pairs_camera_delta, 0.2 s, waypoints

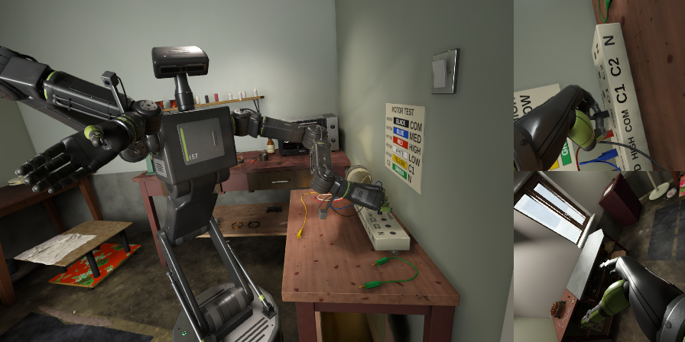R -308 -22 393, 26 36 -90, -90 43 -8, 96, tips 15 -12 123, 21 106 124, 4 106 125, -13 107 122, -28 104 102. L 413 124 817, 76 32 57, -56 -13 82, 0, tips 17 -36 106, 18 -57 109, 7 -45 63, -10 -43 56, -22 -42 51. Base. Camera 449, -13 -95 -27

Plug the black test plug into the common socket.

R: position x=+0 y=+0 z=+0 rotation rx=+0.0 ry=+0.0 rz=-0.1 thumb thumb_x=+0 thumb_y=+0 thumb_z=+0 index index_x=+0 index_y=+0 index_z=+0 | L: position x=+0 y=-1 z=+0 thumb thumb_x=+1 thumb_y=-7 thumb_z=-3 index index_x=+2 index_y=+7 index_z=-6 middle middle_x=+0 middle_y=+1 middle_z=+5 ring ring_x=+0 ring_y=+2 ring_z=+3 little little_x=+1 little_y=+1 little_z=+3 | base forward=+0 left=+0 turn_left=+0.0
